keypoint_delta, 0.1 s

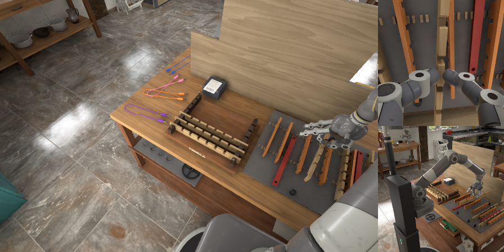R 617 714 432, -6 100 5, -77 -7 64, 4, tips 0 -15 175, 30 104 172, 0 13 177, -30 103 173. Base. Camera 872, 0 81 59, 100 0 0

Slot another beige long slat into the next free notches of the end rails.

R451497518497500503508501502t500513494i500498501m500480490r500505496 B500500500
